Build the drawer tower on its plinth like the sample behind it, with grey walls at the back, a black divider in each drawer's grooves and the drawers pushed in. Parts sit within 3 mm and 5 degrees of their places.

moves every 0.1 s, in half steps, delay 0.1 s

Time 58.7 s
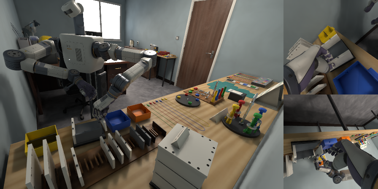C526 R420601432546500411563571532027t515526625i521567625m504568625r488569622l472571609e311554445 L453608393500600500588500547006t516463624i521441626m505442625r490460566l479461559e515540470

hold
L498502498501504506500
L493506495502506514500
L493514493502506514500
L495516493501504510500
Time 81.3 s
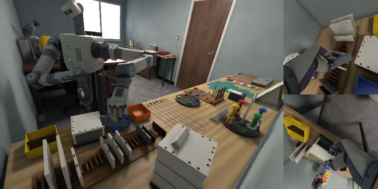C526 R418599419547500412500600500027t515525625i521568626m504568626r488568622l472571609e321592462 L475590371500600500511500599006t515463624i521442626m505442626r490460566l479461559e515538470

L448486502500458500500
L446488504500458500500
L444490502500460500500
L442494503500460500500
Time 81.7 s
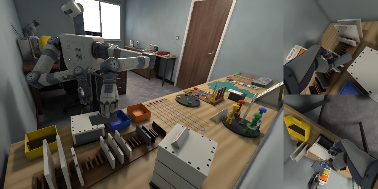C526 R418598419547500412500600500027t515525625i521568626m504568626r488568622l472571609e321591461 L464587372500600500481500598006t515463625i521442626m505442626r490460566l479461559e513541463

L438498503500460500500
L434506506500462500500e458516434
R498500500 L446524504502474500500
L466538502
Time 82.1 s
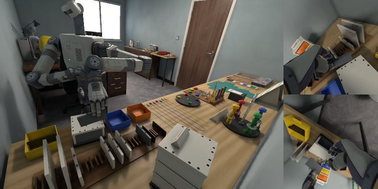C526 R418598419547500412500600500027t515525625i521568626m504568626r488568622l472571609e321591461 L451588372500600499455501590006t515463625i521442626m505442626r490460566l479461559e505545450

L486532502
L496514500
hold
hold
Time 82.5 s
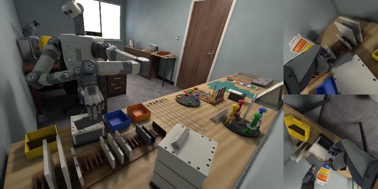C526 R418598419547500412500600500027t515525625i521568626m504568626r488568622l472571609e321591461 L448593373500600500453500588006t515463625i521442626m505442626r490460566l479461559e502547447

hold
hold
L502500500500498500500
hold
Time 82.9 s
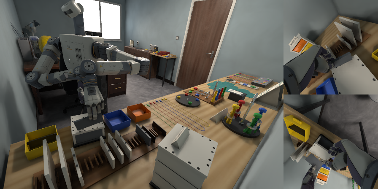C526 R418598419547500412500600500027t515525625i521568626m504568626r488568622l472571609e321591461 L448593373500600500453500588006t515463625i521442626m505442626r490460566l479461559e502547446

hold
L500490502494500505500
L500482504489500509500
L500480504482500514500
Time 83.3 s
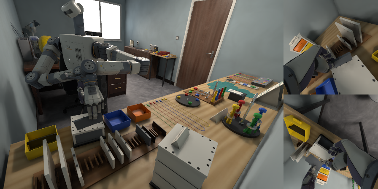C526 R418598419547500412500600500027t515525625i521568626m504568626r488568622l472571609e321591461 L448592373498600498453501588006t515463625i521442626m505442626r490460566l479461559e503547447

L500490504480498516500
L500508504485498514500
L500522502493500507500
L500520500496500502500
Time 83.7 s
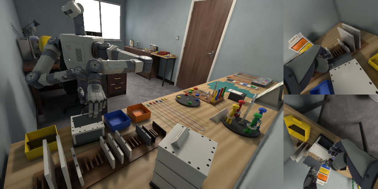C526 R418598419547500412500600500027t515525625i521568626m504568626r488568622l472571609e321591461 L448591373489598487452506587006t515463625i521442626m505442626r490460566l479461559e507546453

hold
hold
hold
hold
hold
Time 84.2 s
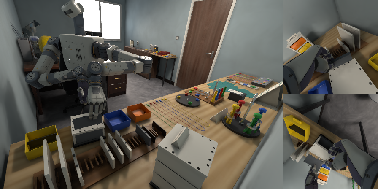C526 R418598419547500412500600500027t515525625i521568626m504568626r488568622l472571609e321591461 L448593373488598485451507587006t515463625i521442626m505442626r490460566l479461559e507546454

hold
L498510500
L498520498500500502500
L498522498
L500514498
L500514500
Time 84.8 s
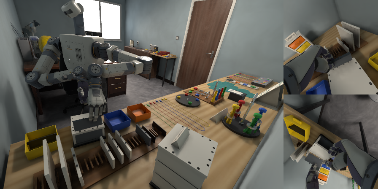C526 R418598419547500412500600500027t515525625i521568626m504568626r488568622l472571609e321591461 L448596373488598486451507587006t515463625i521442626m505442626r490460566l479461559e507547454

L500514502
hold
L500502500
hold
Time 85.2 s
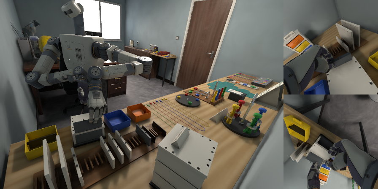C526 R418598419547500412500600500027t515525625i521568626m504568626r488568622l472571609e321591461 L448598373488598486451507587006t515463625i521442626m505442626r490460566l479461559e507548454

hold
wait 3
Lt500500499i500501500m500501500
Lt500501500i500501500m500501500
Lt500502500i500498500m500498500
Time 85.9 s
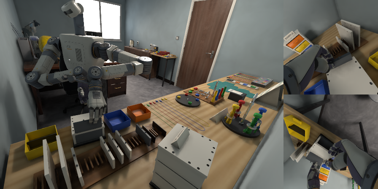C526 R418598419547500412500600500027t515525625i521568626m504568626r488568622l472571609e321591461 L448598373488598485451507587008t514464624i521442626m505442626r490460566l479461559e507548454

L500496500t500503500i499495500m500495500
L500476500t500503500m500495500
L500454498500502500500t500504500i500497500
L507448491500514498500t501502500i502499500m501499500
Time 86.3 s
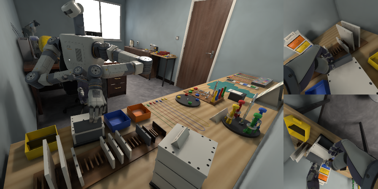C526 R418598419547500412500600500027t515525625i521568626m504568626r488568622l472571609e321591461 L448595373488598485452507587015t514468625i520438626m505437626r490460566l479461559e507547454

L515458486502526496500
L522474479502534496500i502500500
L522490477502538496500
L524500477499540494500m501501499
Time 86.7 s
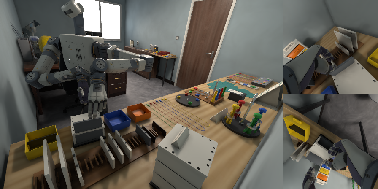C526 R418598419547500412500600500027t515525625i521568626m504568626r488568622l472571609e321591461 L451588370488599489469507595017t515469624i523437626m506437626r490460566l479461559e509544456

L522504477499540494500
L522504477499540494500
L522506477499540494500
L522508477501540494500
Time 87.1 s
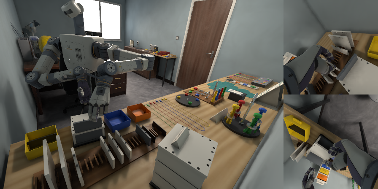C526 R418598419547500412500600500027t515525625i521568626m504568626r488568622l472571609e321591461 L455588365489599492498508600016t515469624i523437626m507438625r490460566l479461559e511543459

L522510477501540494500
L520512478500540496500
L520514480499540494500
L522514479499540494500
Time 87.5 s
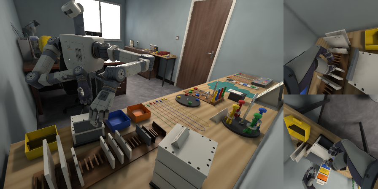C526 R418598419547500412500600500027t515525625i521568626m504568626r488568622l472571609e321591461 L460591360491599496527507596016t515469624i523437626m507438625r490460566l479461559e510544459

L522514477501540494500
L521516475501540494500e482506470
L521520475501542494500
L524522477499542494500
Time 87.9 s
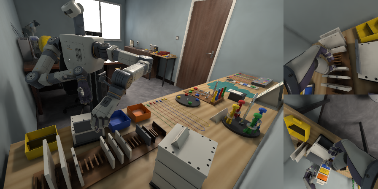C526 R418598419547500412500600500027t515525625i521568626m504568626r488568622l472571609e321591461 L464594356494600499553504585016t515469624i523437626m507438625r490460566l479461559e508545454

L524526477499540494500
L527532473499540492500
L527540471501538494500
L522552477502526496500
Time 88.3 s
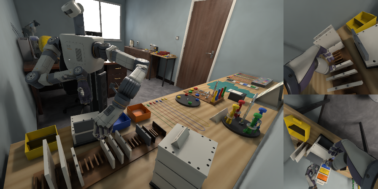C526 R418598419547500412500600500027t515525625i521568626m504568626r488568622l472571609e321591461 L470600350499600500575501566016t515469624i523437626m507438625r490460566l479461559e502549446

L514556484500512498500
L509538493498504498500
L506514497
hold
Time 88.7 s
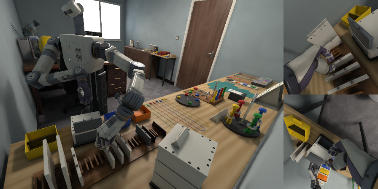C526 R418598419547500412500600500027t515525625i521568626m504568626r488568622l472571609e321591461 L472609347499600500581501559016t515469624i523437626m507438625r490460566l479461559e495554440

hold
hold
hold
L500500502
hold
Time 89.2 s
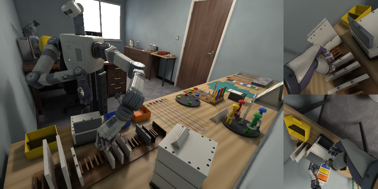C526 R418598419547500412500600500027t515525625i521568626m504568626r488568622l472571609e321591461 L472609347500600500581500559016t515469624i523437626m507438625r490460566l479461559e495554440

hold
hold
L498512498502500500500
L498524498
L496532498
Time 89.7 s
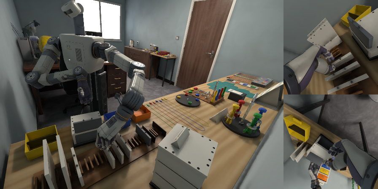C526 R418598419547500412500600500027t515525625i521568626m504568626r488568622l472571609e321591461 L472609348500600500581500559016t515469624i523437626m507438625r490460566l479461559e495554440

L500530500
L500518500
L500508500
hold
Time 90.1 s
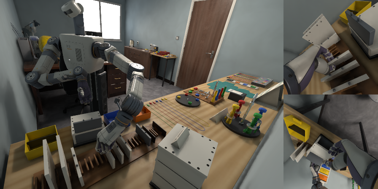C526 R418598419547500412500600500027t515525625i521568626m504568626r488568622l472571609e321591461 L472615348500600501581500559016t515469624i523437626m507438625r490460566l479461559e494556439

hold
Lt500494500i498506500m497505500
hold
hold
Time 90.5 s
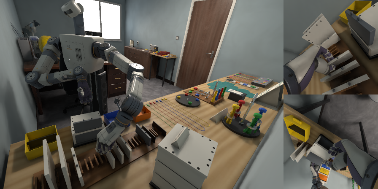C526 R418598419547500412500600500027t515525625i521568626m504568626r488568622l472571609e321591461 L472615348500600500581500559012t515467625i522440626m505440625r490460566l479461559e494556439

Lm500502500
Lt500497499i499502498m500502500
Lt500495499m501503500
Lt500494498i499502498m501504499
Lt500493498i500504499
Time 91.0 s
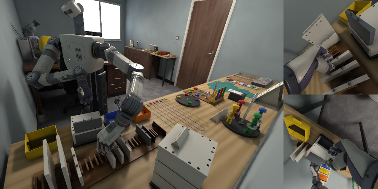C526 R418598419547500412500600500027t515525625i521568626m504568626r488568622l472571609e321591461 L472615348500600500581500559007t515465625i521442625m504443626r490460566l479461559e494556439

Lt500492497m500504498
Lt500492497i501506499
hold
hold
L500472500
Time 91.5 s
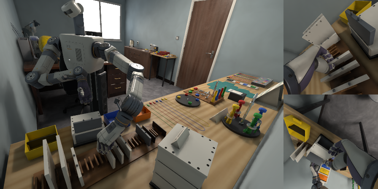C526 R418598419547500412500600500027t515525625i521568626m504568626r488568622l472571609e321591461 L472615347500600500581500559006t515464624i522443625m504443626r490460566l479461559e494556439

L500442500t499498500i499499500m499500499
L496414502t499497500i498499500e515464504
L489402507t499495500m499499499e517456506
L476396515500502500500t500494499i498501500
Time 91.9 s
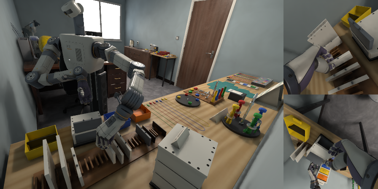C526 R418598419547500412500600500027t515525625i521568626m504568626r488568622l472571609e321591461 L472605348500600500581500559008t515465625i521442626m504442625r490460566l479461559e496553440

L462398520500504500500t500493499i500503500m501502500
L449402528500506500500t500494498i501505499m501504500
L439410533502506500500
L430420538502506500500
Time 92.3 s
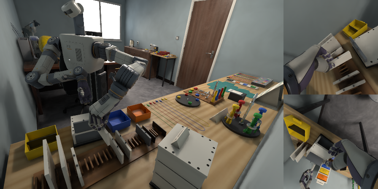C526 R418598419547500412500600500027t515525625i521568626m504568626r488568622l472571609e321591461 L464584352500600500582500557007t514463625i520441626m504441626r490460566l479461559e499545442

L422428541500506500500t499500499i501502499m500502499
L415440546500508502500t500499498i501503498m500503497
L409454549500508502500m500504497
L405476551500508502500t500496497e497488494
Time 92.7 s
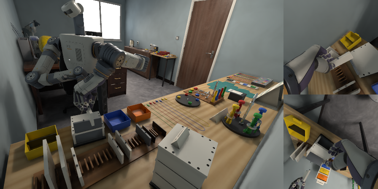C526 R418598419547500412500600500027t515525625i521568626m504568626r488568622l472571609e321591461 L449569360500600500585500553008t514465625i521443625m504443625r490460566l479461559e500542443

L403498551500508500500t500493498m501503499
L413530548502506500500t501491499i499501501m501502500
L424560541502506502500
L445588531
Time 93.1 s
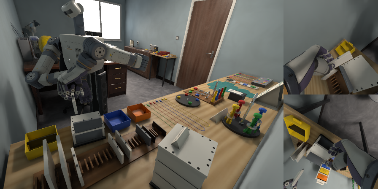C526 R418598419547500412500600500027t515525625i521568626m504568626r488568622l472571609e321591461 L429568371501600500588499548007t514465624i522443625m504443625r490460566l479461559e499541442

L466600518
L485592510
L494572505
L498540500
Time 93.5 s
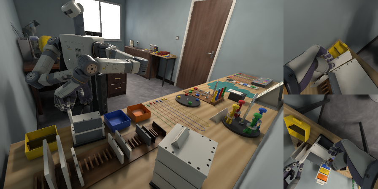C526 R418598419547500412500600500027t515525625i521568626m504568626r488568622l472571609e321591461 L421587376500600501588500547006t515463624i521441626m505442625r490460566l479461559e499547443

L500514500
Lt499500500i500502499m499501500
Lt499501500
Li500501499m498501500
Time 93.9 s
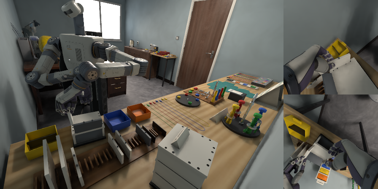C526 R418598419547500412500600500027t515525625i521568626m504568626r488568622l472571609e321591461 L420591376499600500588500547006t515463624i521441626m504443625r490460566l479461559e500548443

Lt499499499i500502498m499502499
Lt500497499i500503499
Lt500495498i500504498m501502499
hold
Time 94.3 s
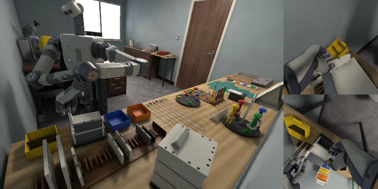C526 R418598419547500412500600500027t515525625i521568626m504568626r488568622l472571609e321591461 L421592376500600501588500547008t514465624i521442625m503443625r490460566l479461559e500548443

hold
hold
L500494498507502505500
L502488498516504512500
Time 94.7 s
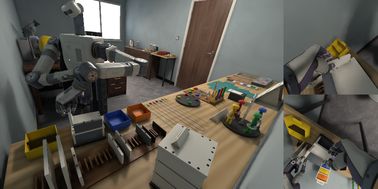C526 R418598419547500412500600500027t515525625i521568626m504568626r488568622l472571609e321591461 L421592376500600501588500547007t514465624i521443625m504443625r490460566l479461559e500548443

L502486496526504519500
L502492496531504523500
L501496494533504524500
L504500496531504525500e482510482
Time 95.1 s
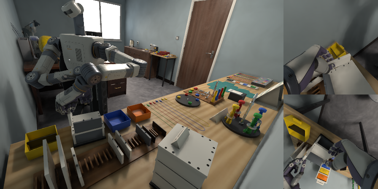C526 R418598419547500412500600500027t515525625i521568626m504568626r488568622l472571609e321591461 L420590376488598517589503545007t514465624i521443624m504443625r490460566l479461559e498550441

L502512496524504517500
L502524498515502510500
L500520500
L500508500502500502500
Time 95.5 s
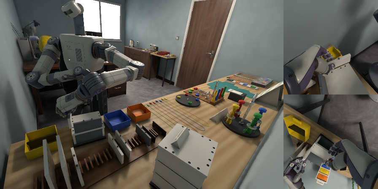C526 R418598419547500412500600500027t515525625i521568626m504568626r488568622l472571609e321591461 L420592376476591534590507544007t514465624i521443624m504443625r490460566l479461559e494552438

hold
hold
hold
hold
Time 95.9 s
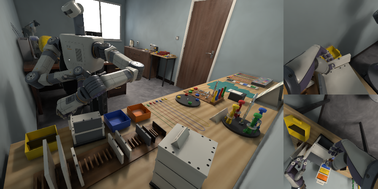C526 R418598419547500412500600500027t515525625i521568626m504568626r488568622l472571609e321591461 L420593376475590535590507544007t514465624i521443624m504443625r490460566l479461559e494553438

hold
hold
hold
L504508502498498498500
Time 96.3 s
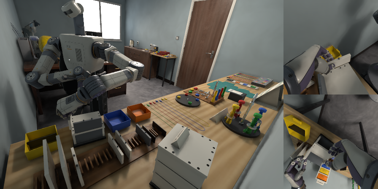C526 R418598419547500412500600500027t515525625i521568626m504568626r488568622l472571609e321591461 L420593376475590535590507544007t514465624i521443624m504443625r490460566l479461559e494553438

L506516501498496496500
L506518501497496494500
L504516502500496496500
L502514502500498498500
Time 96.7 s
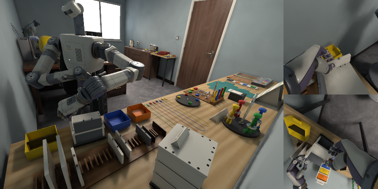C526 R418598419547500412500600500027t515525625i521568626m504568626r488568622l472571609e321591461 L421595376477591533589506545007t514465624i521443624m504443625r490460566l479461559e495553439

L500514500
L500512500
L500512500
L500508500
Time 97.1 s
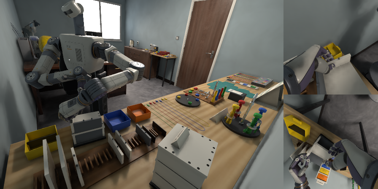C526 R418598419547500412500600500027t515525625i521568626m504568626r488568622l472571609e321591461 L421598376477592533589505546007t514465624i521443624m504443625r490460566l479461559e495554439

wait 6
Lt500499500i500500501m501500500
Lt500499500i500501500m500501500
Lt500502500i500498500m500498500
L500496500t500503500i500497500m499497500
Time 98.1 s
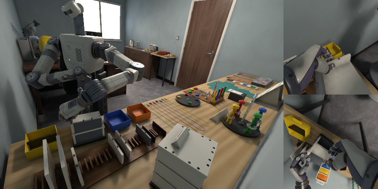C526 R418598419547500412500600500027t515525625i521568626m504568626r488568622l472571609e321591461 L421599376477592533589505546008t514466624i521442625m504443625r490460566l479461559e495554439

L500478500i500497500
L504456498i500499500m500497500
L527446491496498496500t501501500i501499500m502497500
L552448482491496493500i502498500
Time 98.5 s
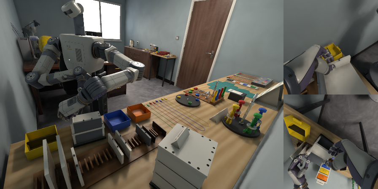C526 R418598419547500412500600500027t515525625i521568626m504568626r488568622l472571609e321591461 L422595376477592533589505546014t514468624i521440625m503440625r490460566l479461559e495553439

L579466473487492489500m502499500
L597484467484492486500e523476522
L603502464482492484500
L600508462482492486500
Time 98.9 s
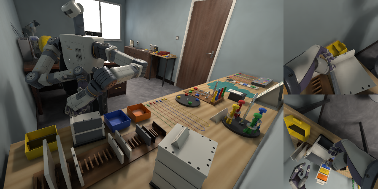C526 R418598419547500412500600500027t515525625i521568626m504568626r488568622l472571609e321591461 L437587370483596524587503550016t515469624i523438625m506438625r490460566l479461559e499549443

L601518464482492486500
L601522464482492486500
L599530466482492486500
L595538465484492488500
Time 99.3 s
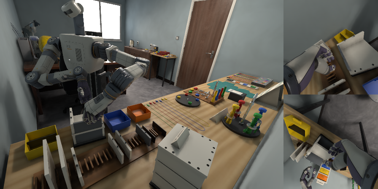C526 R418598419547500412500600500027t515525625i521568626m504568626r488568622l472571609e321591461 L458591362492599511584501554016t515469624i523438625m506438625r490460566l479461559e502547446

L589552468487494489500
L577560471491496491500e493508495
L552564480495498494500
L527558489498498496500
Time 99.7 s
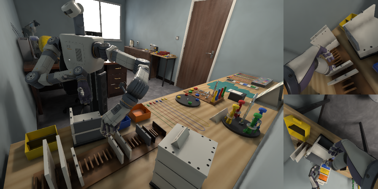C526 R418598419547500412500600500027t515525625i521568626m504568626r488568622l472571609e321591461 L477601355499600501581500558016t515469624i523438625m506438625r490460566l479461559e502549447

L510540497
hold
hold
hold
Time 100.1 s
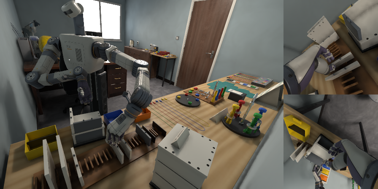C526 R418598419547500412500600500027t515525625i521568626m504568626r488568622l472571609e321591461 L481609353500600500581500559016t515469624i523438625m506438625r490460566l479461559e501552445

hold
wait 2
L498512500
L496524498
L496532498
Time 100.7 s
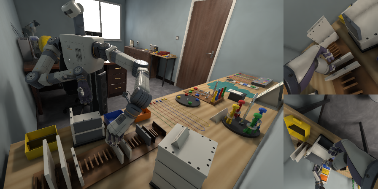C526 R418598419547500412500600500027t515525625i521568626m504568626r488568622l472571609e321591461 L480610354500600500581500559016t515469624i523438625m506438625r490460566l479461559e501552445

L500530498
L500520500
hold
hold
